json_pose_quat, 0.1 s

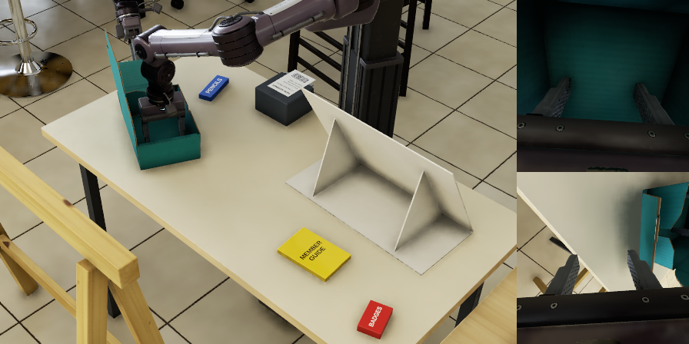R 506 -247 58, -1 64 -77, -1 77 64, 62. L 499 65 15, 0 0 -100, 100 1 0, 80. Base. Camera 747 1657 1240, -23 -73 -65, -95 30 0
{"right": {"position": [0.506, -0.247, 0.058], "rotation": [0.003, 0.004, -0.940, -0.340], "gripper": 0.062}, "left": {"position": [0.499, 0.065, 0.015], "rotation": [0.001, 0.705, 0.709, -0.001], "gripper": 0.080}, "base": [0.000, 0.000, 0.000]}

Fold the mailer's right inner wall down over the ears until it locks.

{"right": {"position": [0.509, -0.219, 0.058], "rotation": [-0.001, 0.005, -0.941, -0.339]}, "left": {"position": [0.499, 0.067, 0.005], "rotation": [0.000, 0.703, 0.712, 0.000]}}
